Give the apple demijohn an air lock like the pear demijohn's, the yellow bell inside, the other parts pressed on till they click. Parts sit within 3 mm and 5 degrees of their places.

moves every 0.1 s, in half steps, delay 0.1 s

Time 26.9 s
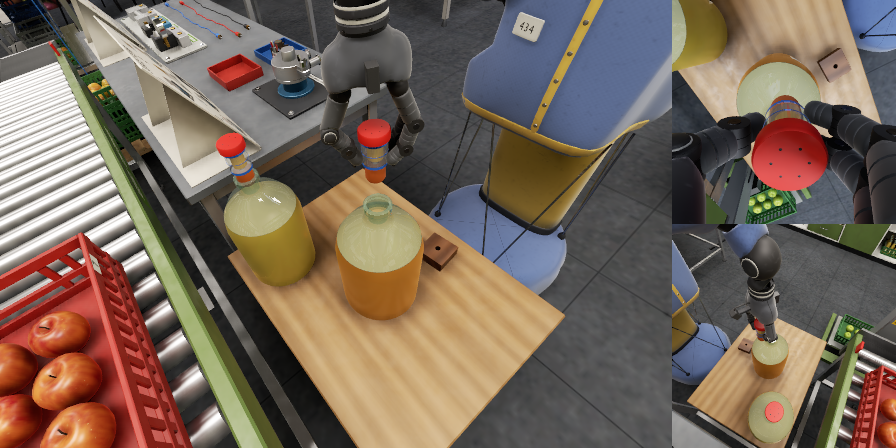C552 R509581348503600499599497512031t500473676i515527677m485527678e485471458

R506512463e502512464
R504510485
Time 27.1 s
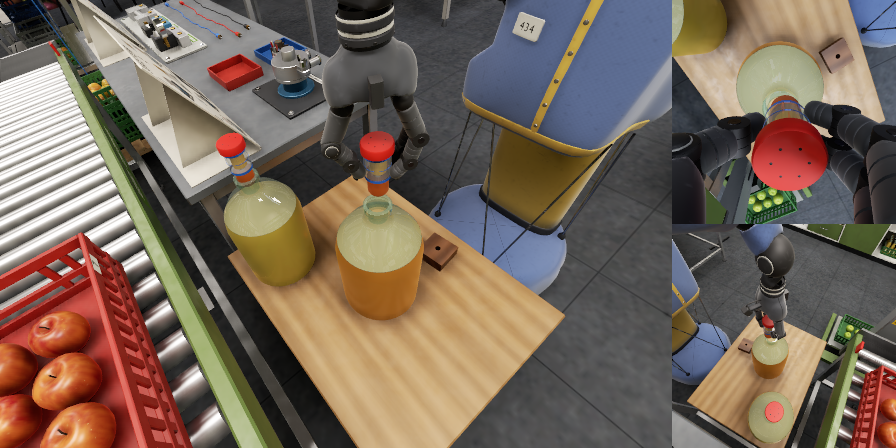C552 R509582342503600499599497512031t500473676i515527677m485527678e487471451

hold
hold
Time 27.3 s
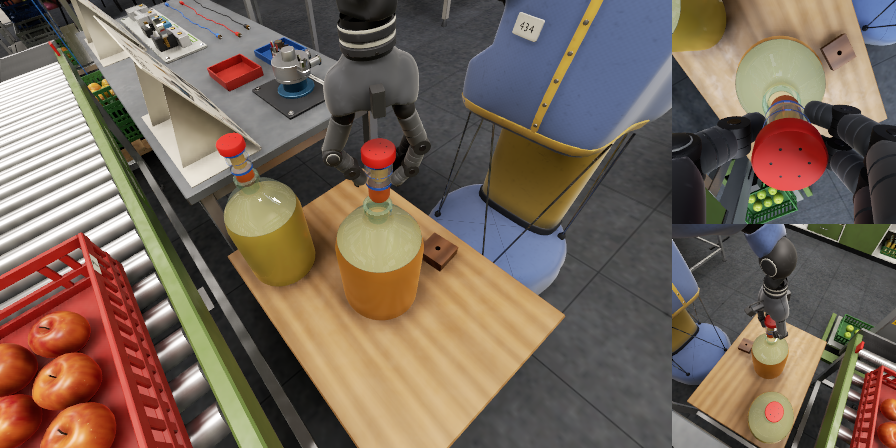C552 R509583341503600499599497512031t500473676i515527677m485527678e487472449

hold
hold
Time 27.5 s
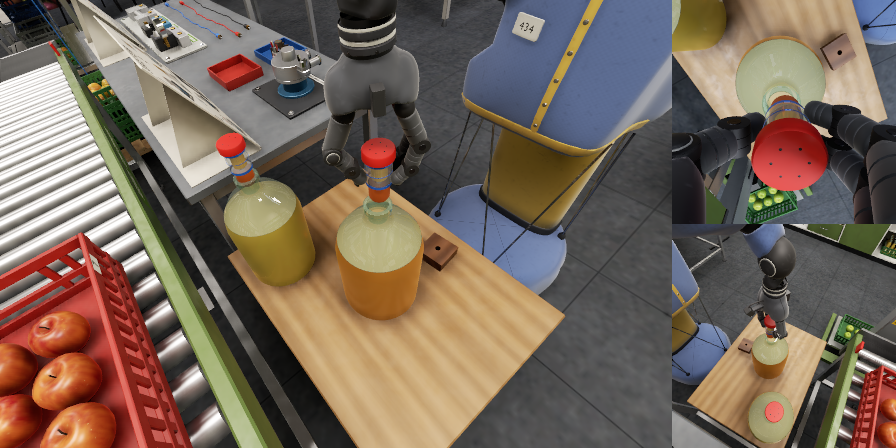C552 R509583341503600499599497512031t500473676i515527677m485527678e487472449

R500500496502500499500
R498504494
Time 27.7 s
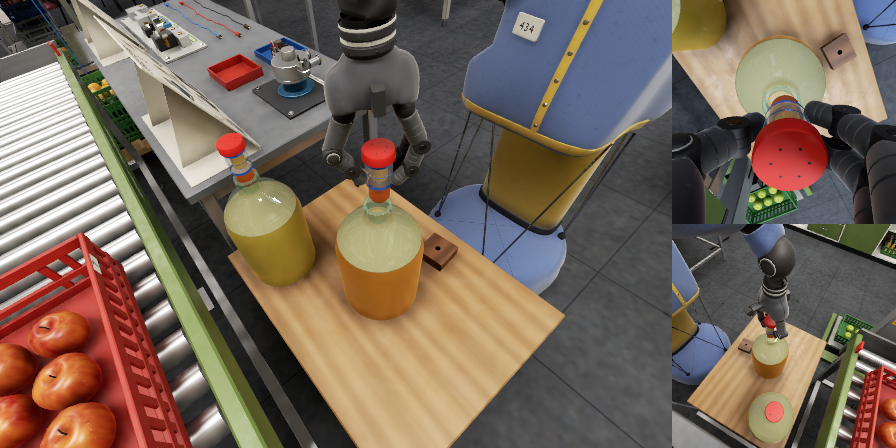C552 R509583341503600499599497512031t500473676i515527677m485527678e487472449

R498506494502500499500
R498508496
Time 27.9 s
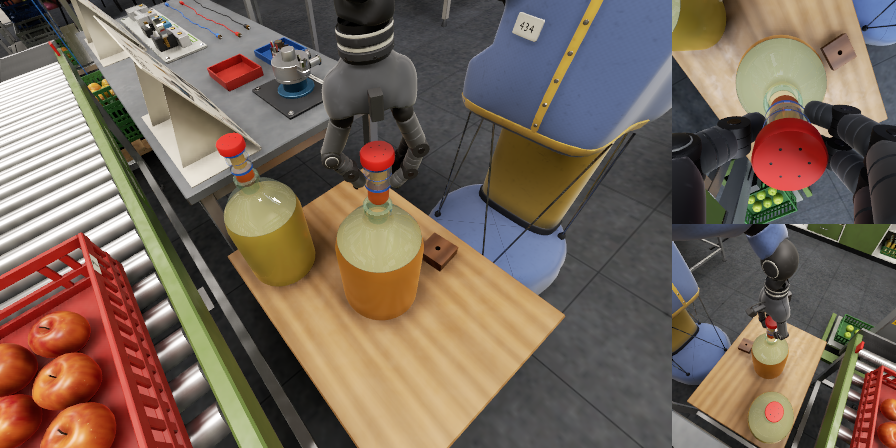C552 R509584341504600500599496512031t500473676i515527677m485527678e487473448

R502512499
R504516498501500502500
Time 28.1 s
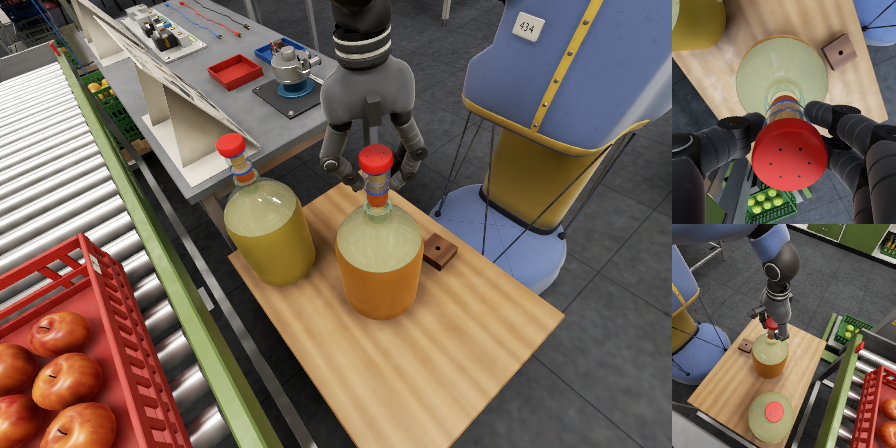C552 R508585340504600500599496512031t500473676i515527677m485527678e487473447

R502518499
R502518499
